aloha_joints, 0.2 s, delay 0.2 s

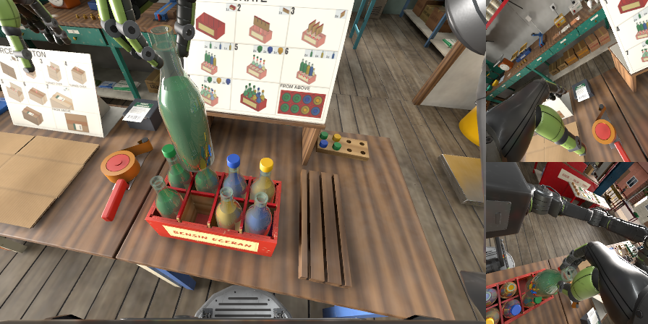R joints 121 6 -78 68 143 -89 -47, 349 92 494, 1 -1 -100, -55 84 -1, 18, tips 15 30 124, 24 63 126, 6 63 125, -10 42 56, -22 42 51. L joints 106 63 -70 87 80 -91 23, 522 389 416, 0 -1 -100, -100 -1 0, 96, tips 15 12 123, 21 -106 124, 4 -106 125, -13 -107 122, -28 -104 102. Torso joints 458. Base. Head 0 52. Camera 99 3 601, 62 0 -79, 0 -100 0
[1.845, 1.103, -1.217, 1.524, 1.405, -1.583, 0.397, 1.00, 0.015, 0.012, 0.123, 0.021, -0.106, 0.124, 0.004, -0.106, 0.125, -0.013, -0.107, 0.122, -0.028, -0.104, 0.102, 2.117, 0.107, -1.365, 1.190, 2.503, -1.561, -0.816, 0.19, 0.015, 0.030, 0.124, 0.024, 0.063, 0.126, 0.006, 0.063, 0.125, -0.010, 0.042, 0.056, -0.022, 0.042, 0.051, 0.458, 0.000, 0.000, 0.000, 0.001, 0.901]

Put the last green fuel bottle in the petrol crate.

[1.845, 1.102, -1.218, 1.525, 1.404, -1.584, 0.399, 1.00, 0.015, 0.012, 0.123, 0.021, -0.106, 0.124, 0.004, -0.106, 0.125, -0.013, -0.107, 0.122, -0.028, -0.104, 0.102, 2.025, 0.131, -1.410, 1.409, 2.451, -1.384, -0.803, 0.04, 0.017, 0.054, 0.115, 0.022, 0.050, 0.121, 0.006, 0.052, 0.120, -0.011, 0.042, 0.057, -0.021, 0.041, 0.051, 0.458, 0.000, 0.000, 0.000, -0.001, 0.899]
